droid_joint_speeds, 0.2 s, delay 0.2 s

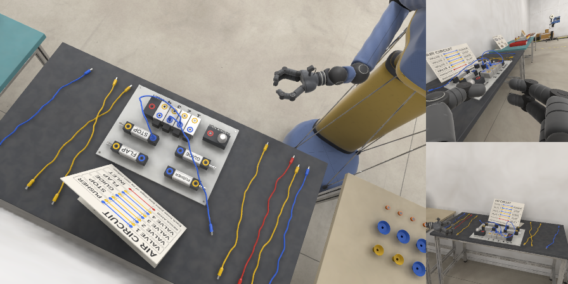R joints -50 3 2 134 47 -12 113, 320 -522 176, 66 -72 -22, -75 -60 -27, 40, tips 0 -32 159, 15 30 160, -15 31 160. Torso joints 921. Base. Camera 1056 -482 1251, -32 -10 -94, -56 82 10

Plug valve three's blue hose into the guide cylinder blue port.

[0.48, 0.02, 0.06, 0.02, -0.08, -0.81, 0.26, 0.74, 0.000, 0.000, 0.000, 0.000, 0.000, 0.000, 0.000, 0.000, 0.000, 0.001, 0.000, 0.000, 0.00]
